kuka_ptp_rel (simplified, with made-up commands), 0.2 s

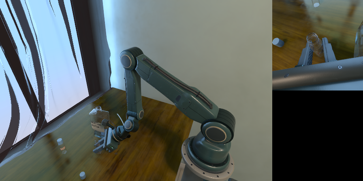R joints 5 60 130 -45 -46 119, 458 108 786, 66 43 -61, 54 -84 0, 23. Camera 64 421 1390, 42 -75 -51, -87 -48 0

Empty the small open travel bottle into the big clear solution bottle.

PTP_REL {A1 0.01, A2 0.04, A3 -0.03, A4 -0.05, A5 -0.02, A6 -0.01}
GRIP(20.4)
